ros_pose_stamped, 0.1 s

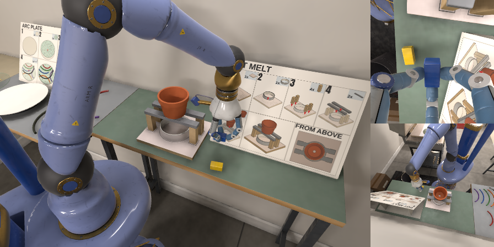R 484 14 102, 1 -1 -100, 98 21 0, 21, tips 0 -19 146, 17 10 146, -15 8 146. Base. Camera 131 -397 606, 36 67 -65, 87 -49 -3
pose: {position: {x: 0.4840, y: 0.0141, z: 0.1017}, orientation: {x: 0.629, y: 0.778, z: -0.002, w: 0.006}}
gripper: {position: 0.0211}
thumb: {thumb_x: 0.0000, thumb_y: -0.0194, thumb_z: 0.1458}
index: {index_x: 0.0165, index_y: 0.0099, index_z: 0.1455}
middle: {middle_x: -0.0148, middle_y: 0.0084, middle_z: 0.1455}
base: {forward: 0.0000, left: 0.0000, turn_left: 0.000}

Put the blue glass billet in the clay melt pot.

pose: {position: {x: 0.4780, y: 0.0307, z: 0.1472}, orientation: {x: 0.629, y: 0.778, z: -0.003, w: 0.001}}
gripper: {position: 0.0064}
thumb: {thumb_x: 0.0000, thumb_y: -0.0132, thumb_z: 0.1431}
index: {index_x: 0.0076, index_y: 0.0039, index_z: 0.1415}
middle: {middle_x: -0.0068, middle_y: 0.0036, middle_z: 0.1415}
